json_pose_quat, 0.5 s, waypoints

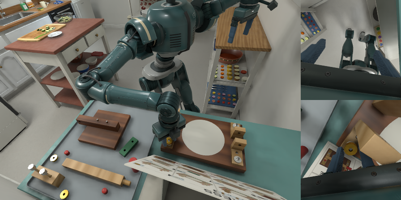R 426 -364 74, 0 -1 -100, 12 99 -1, 34. L 313 163 287, 0 0 -100, 0 -100 0, 110. Base. Camera 663 -563 613, -61 36 -70, 59 80 -10
{"right": {"position": [0.426, -0.364, 0.074], "rotation": [0.001, -0.058, -0.998, 0.003], "gripper": 0.034}, "left": {"position": [0.313, 0.163, 0.287], "rotation": [0.000, 1.000, 0.001, 0.000], "gripper": 0.110}, "base": [0.000, 0.000, 0.000]}

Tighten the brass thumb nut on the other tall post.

{"right": {"position": [0.426, -0.363, 0.074], "rotation": [-0.005, 0.462, -0.887, 0.002]}}
